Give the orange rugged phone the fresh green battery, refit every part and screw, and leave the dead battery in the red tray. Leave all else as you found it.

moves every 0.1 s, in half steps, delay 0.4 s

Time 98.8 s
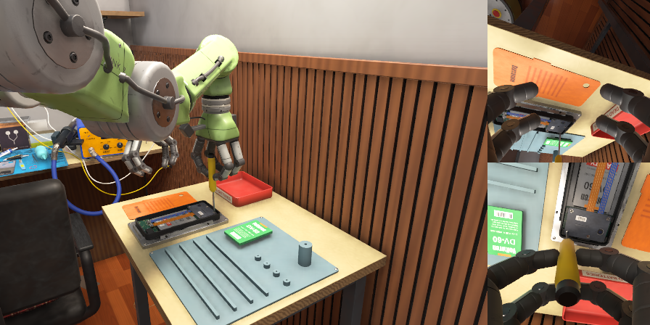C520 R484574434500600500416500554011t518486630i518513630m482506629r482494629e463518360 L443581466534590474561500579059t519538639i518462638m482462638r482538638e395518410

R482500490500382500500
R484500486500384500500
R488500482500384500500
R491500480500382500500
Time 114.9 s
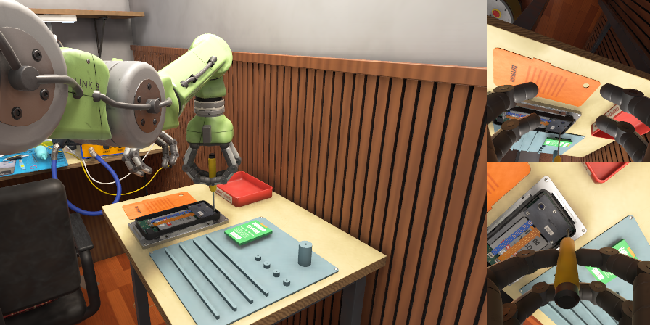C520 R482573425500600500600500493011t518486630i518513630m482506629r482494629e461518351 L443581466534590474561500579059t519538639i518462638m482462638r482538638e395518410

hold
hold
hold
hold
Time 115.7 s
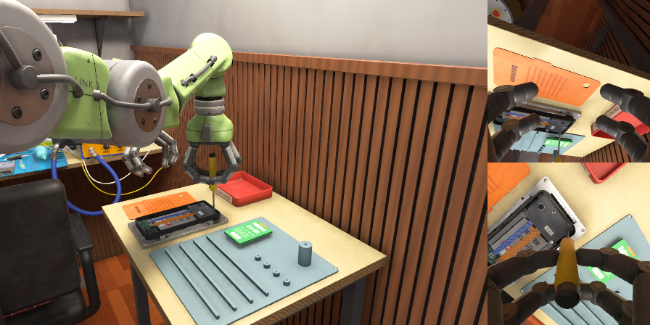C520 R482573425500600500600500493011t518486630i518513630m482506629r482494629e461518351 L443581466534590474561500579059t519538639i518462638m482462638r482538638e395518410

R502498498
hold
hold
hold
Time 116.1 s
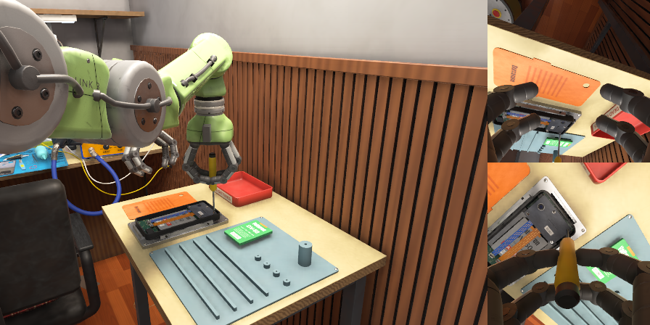C520 R482573425500600500600500493011t518486630i518513630m482506629r482494629e461518351 L443581466534590474561500579059t519538639i518462638m482462638r482538638e395518410

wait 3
R500494496
R500490498500504500500
R494492500500526500500
R488496502500552500500
R482498504500580500500
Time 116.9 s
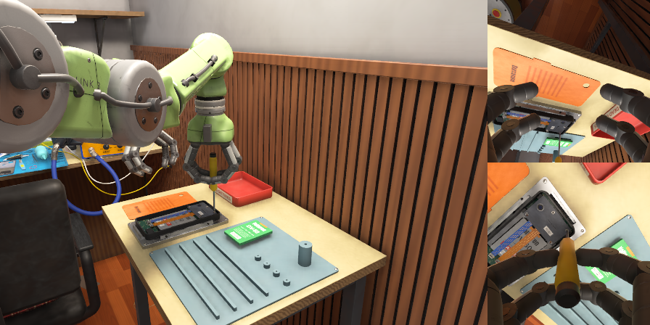C520 R482573425500600500600500493011t518486630i518513630m482506629r482494629e461518351 L443581466534590474561500579059t519538639i518462638m482462638r482538638e395518410

R478496509500600500500
R478498513500610500500
R480498517500614500500
R483498522502614500500
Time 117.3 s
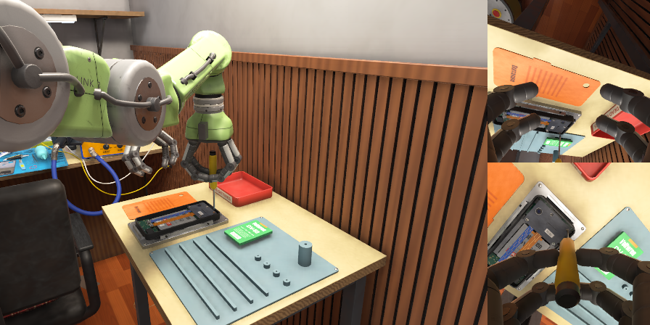C520 R481572426500600500597500474011t518486630i518513630m482506629r482494629e460518352 L443581466534590474561500579059t519538639i518462638m482462638r482538638e395518410

R487498524502612498500
R491498524500614500500
R493496524500614500500
R497498522500614500500
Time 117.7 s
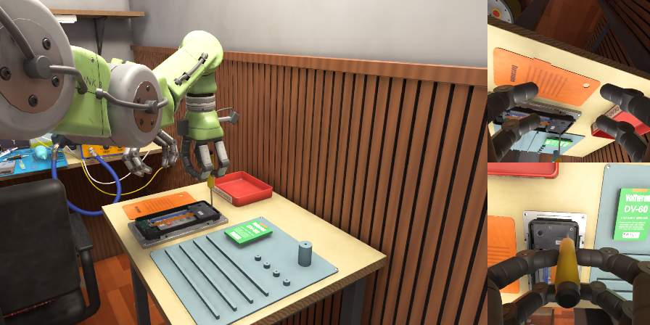C520 R477572429500600499551500414011t518486630i518513630m482506629r482494629e459519355 L443581466534590474561500579059t519538639i518462638m482462638r482538638e395518410

R501498522502612500500
R507498520502614500500
R512496518500614500500
R512498514500614500500
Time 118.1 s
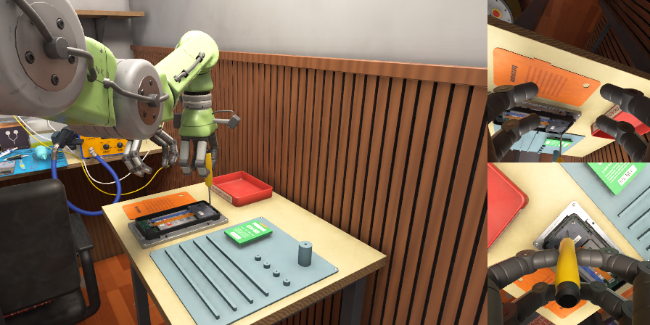C520 R475572436500600500461500408011t518486630i518513630m482506629r482494629e459517361 L443581466534590474561500579059t519538639i518462638m482462638r482538638e395518410

R514498510500614500500
R514498506500614500500
R514496504502610500500
R512498500502592498500
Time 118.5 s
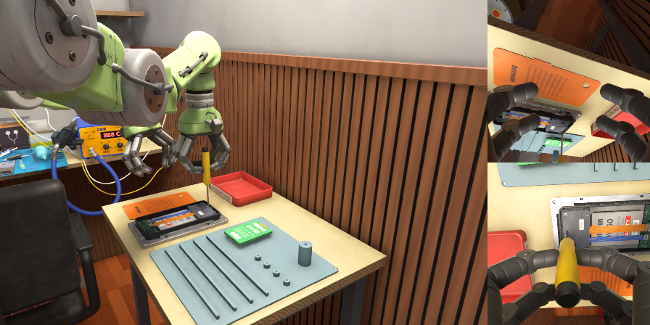C520 R476572440500600500409500458011t518486630i518513630m482506629r482494629e460515364 L443581466534590474561500579059t519538639i518462638m482462638r482538638e395518410

R508498496500568498500
R504496494500538500500
R502496496500514500500
R500498496
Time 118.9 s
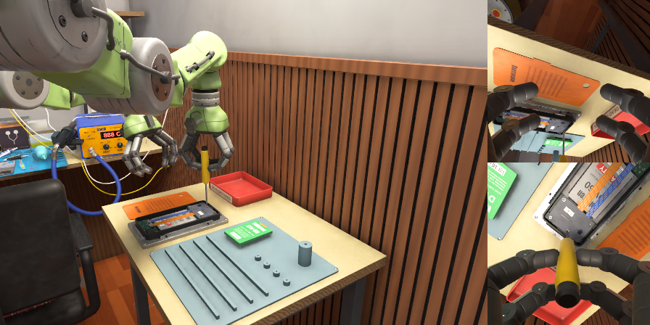C520 R479572442500600500408500538011t518486630i518513630m482506629r482494629e461512367 L443581466534590474561500579059t519538639i518462638m482462638r482538638e395518410

hold
hold
hold
hold
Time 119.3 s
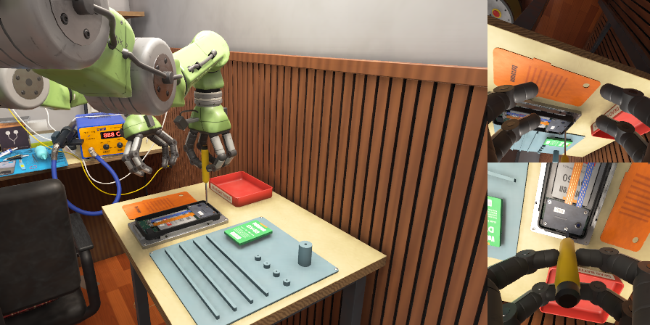C520 R480572442500600500425500566011t518486630i518513630m482506629r482494629e462512367 L443581466534590474561500579059t519538639i518462638m482462638r482538638e395518410

R500502494500504500500
R502506492500506500500
R502506492
R500504494
R498504496
R498504496
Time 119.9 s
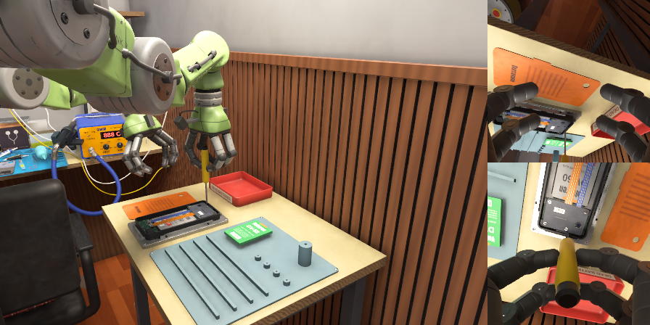C520 R480572442500600500425500567011t518486630i518513630m482506629r482494629e462512367 L443581466534590474561500579059t519538639i518462638m482462638r482538638e395518410

hold
R500500496
hold
hold
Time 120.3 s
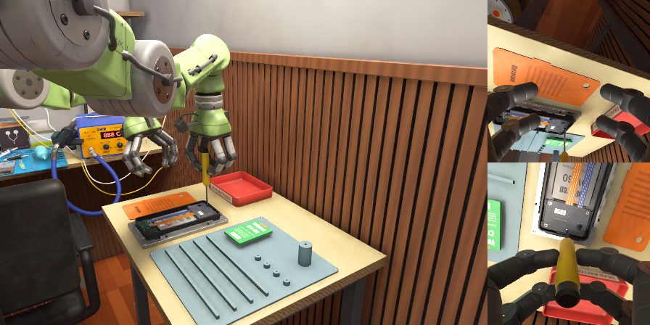C520 R480574442500600500426500568011t518486630i518513630m482506629r482494629e462513366 L443581466534590474561500579059t519538639i518462638m482462638r482538638e395518410

R496500498500476500500
R492500498500448500500
R486500498502420500500
R484500500500402500500
R482500498500392500500
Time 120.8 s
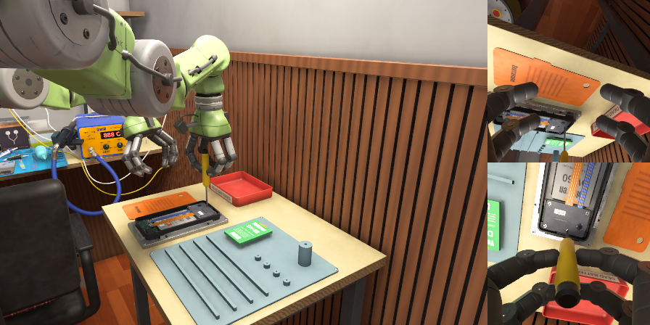C520 R480574442500600500425500566011t518486630i518513630m482506629r482494629e462513366 L443581466534590474561500579059t519538639i518462638m482462638r482538638e395518410

R482500496500390500500
R482498492500390500500
R484500488500390500500
R486500486500390500500
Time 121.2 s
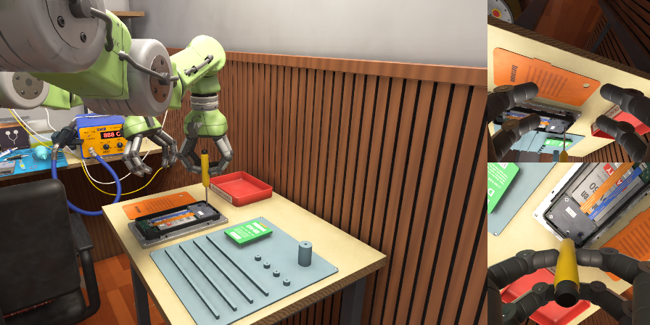C520 R478574442500600500401500511011t518486630i518513630m482506629r482494629e461512367 L443581466534590474561500579059t519538639i518462638m482462638r482538638e395518410

R488498484500390500500
R492500482500390502500
R495500480500390502500
R499500480500390500500
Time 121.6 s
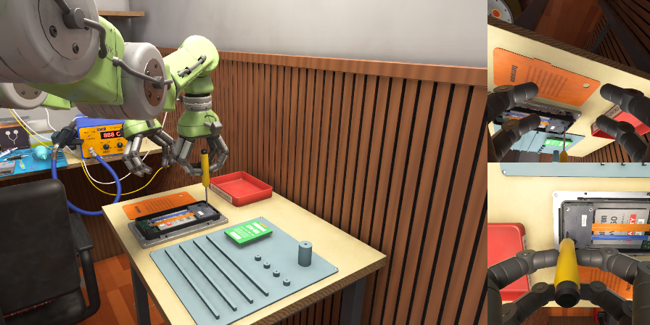C520 R474574441500600500423500436011t518486630i518513630m482506629r482494629e459513365 L443581466534590474561500579059t519538639i518462638m482462638r482538638e395518410

R503500480500390500500
R505500480500390500500
R508500482500390500500e504506486
R512500484500390500500e506506492
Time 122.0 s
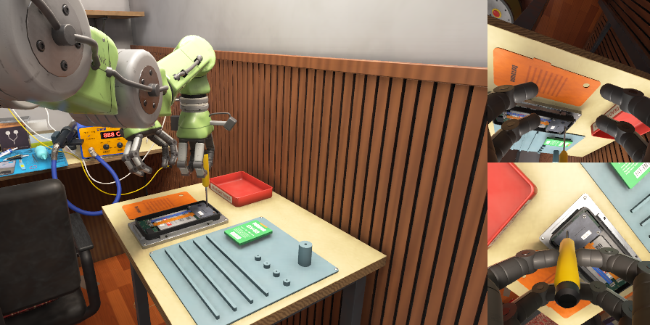C520 R473574438500600500494500400011t518486630i518513630m482506629r482494629e458515362 L443581466534590474561500579059t519538639i518462638m482462638r482538638e395518410

R514500486500390502500
R514500490500390502500
R514500492500394500500
R512500494500410500500
